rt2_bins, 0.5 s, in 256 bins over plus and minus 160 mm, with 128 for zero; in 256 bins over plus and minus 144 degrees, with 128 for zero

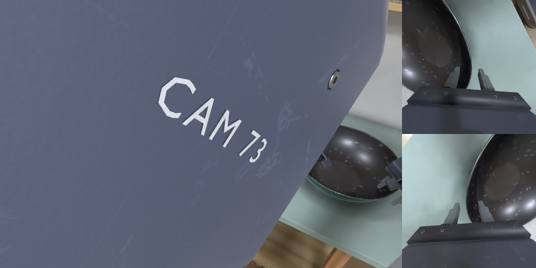R 646 -321 90, 25 12 -96, 54 81 24, 44. L 625 -79 88, 26 -8 -96, -66 71 -24, 44. Base. Camera -37 -104 746, 64 38 -67, 51 -86 0

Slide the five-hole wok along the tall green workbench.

0 129 129 124 128 128 128 167 128 127 124 128 128 128 167 128 128 128
